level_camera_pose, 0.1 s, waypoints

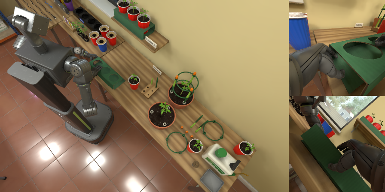R -380 1276 858, 33 81 48, 29 -57 77, 63, tips 17 14 104, 18 89 104, 4 90 106, -11 90 103, -24 88 86. L -409 1318 986, 43 72 -55, -80 2 -60, 28, tips 13 -11 102, 13 -66 105, 5 -37 63, -8 -34 56, -18 -33 50. Base. Camera 2091, 2 90 44, 100 -3 0
R405819465533581548529443577063t500500500i500500500m500500500r500500500l500500500 L398829496543572445420502440028t500500500i500500500m500500500r500500500l500500500 B500500500

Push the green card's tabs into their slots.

R406820466535578552527439574060t499503501 L398832496541572444420500441036t488503499i498491501 B500501500
